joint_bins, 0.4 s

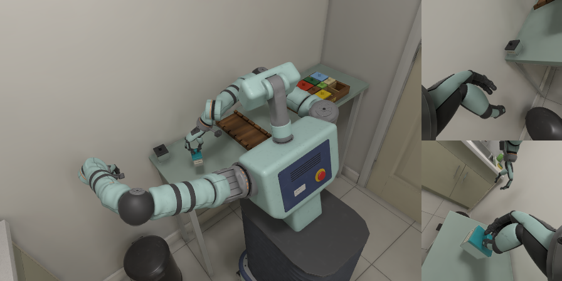R joints 116 22 -69 104 96 -78 72, 379 189 158, 0 1 -100, 46 89 1, 6, tips 13 31 104, 20 49 105, 5 50 105. L joints 51 124 -54 98 158 -52 -29, 458 512 143, 0 -1 -100, -92 39 0, 35, tips 13 -15 104, 20 -63 105, 5 -64 105. Torso joints 152. Base. Camera -398 525 978, 65 -34 -68, -56 -82 -13

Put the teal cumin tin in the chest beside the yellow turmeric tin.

132 180 116 178 126 111 194 0 128 128 128 128 128 128 128 128 128 128 128 128 128 128 128 128 115 128 128 128 128 128 128 128 128 128 128 128 128 128
